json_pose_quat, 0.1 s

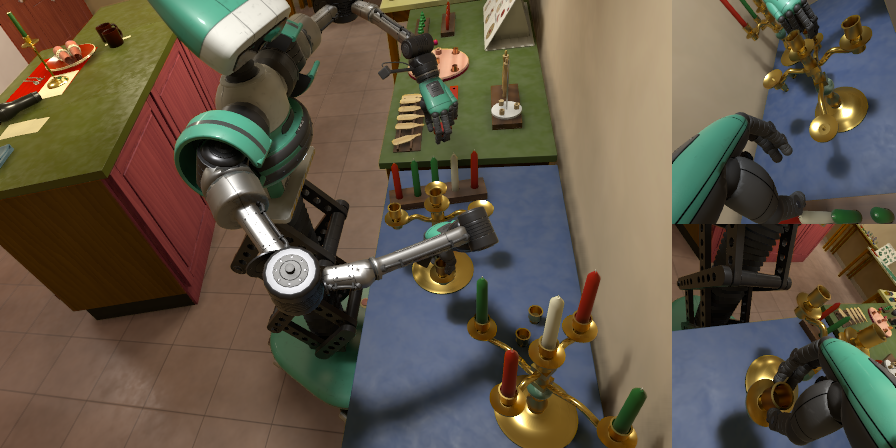R 429 -212 202, 1 2 -100, -62 79 1, 25, tips 14 27 124, 24 67 125, 6 66 125, -10 40 64, -21 39 58. L 399 166 274, 0 1 -100, -50 87 1, 42, tips 16 -18 124, 23 -75 125, 6 -75 125, -10 -40 66, -21 -39 60. Base. Camera 503 -861 1022, -29 65 -70, 96 20 -22
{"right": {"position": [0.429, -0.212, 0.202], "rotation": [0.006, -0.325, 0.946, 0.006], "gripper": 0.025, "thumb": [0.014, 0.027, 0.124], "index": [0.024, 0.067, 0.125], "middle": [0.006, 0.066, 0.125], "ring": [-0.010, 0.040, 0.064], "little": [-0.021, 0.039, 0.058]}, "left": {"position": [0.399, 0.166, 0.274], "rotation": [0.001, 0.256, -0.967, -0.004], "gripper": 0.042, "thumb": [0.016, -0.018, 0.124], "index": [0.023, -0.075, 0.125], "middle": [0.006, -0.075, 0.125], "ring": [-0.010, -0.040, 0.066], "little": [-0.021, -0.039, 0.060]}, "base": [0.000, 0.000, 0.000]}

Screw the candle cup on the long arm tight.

{"right": {"position": [0.428, -0.213, 0.201], "rotation": [0.005, -0.091, 0.996, 0.010], "gripper": 0.009, "thumb": [0.016, 0.041, 0.121], "index": [0.023, 0.060, 0.124], "middle": [0.006, 0.059, 0.123], "ring": [-0.010, 0.040, 0.061], "little": [-0.020, 0.039, 0.056]}, "left": {"position": [0.398, 0.166, 0.274], "rotation": [0.001, 0.255, -0.967, -0.005], "index": [0.023, -0.076, 0.125], "middle": [0.006, -0.075, 0.126], "ring": [-0.010, -0.041, 0.065]}}
